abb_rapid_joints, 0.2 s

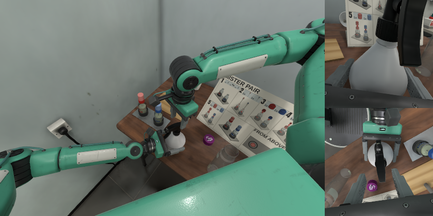R joints 105 49 -103 136 96 -82 -19, 393 -176 248, -1 0 -100, 97 25 -1, 50. L joints 58 20 -105 104 107 6 127, 398 -189 77, 3 -98 -21, -100 -3 0, 94. Torso joints 631. Base. Head -18 49. Camera 129 -26 668, 62 -20 -76, -31 -95 0
T_ROB_R: MoveAbsJ [104.5,48.9,-102.6,135.7,95.7,-82.2,-19.4], vmax, fine, tool0;
T_ROB_R: g_MoveTo 49.9;
T_ROB_L: MoveAbsJ [57.9,20.0,-105.2,103.6,106.9,5.7,127.1], vmax, fine, tool0;
T_ROB_L: g_MoveTo 93.6;
Set_torso [631.2];
Set_base [0.0,0.0,0.0];
Set_head [-18.3,49.4];

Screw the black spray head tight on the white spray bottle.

T_ROB_R: MoveAbsJ [104.6,48.9,-102.5,135.7,95.8,-82.3,-19.4], vmax, fine, tool0;
T_ROB_L: MoveAbsJ [57.2,20.2,-104.2,103.5,105.4,4.7,128.1], vmax, fine, tool0;
T_ROB_L: g_MoveTo 89.9;
Set_torso [630.3];
Set_base [0.0,-0.1,0.0];
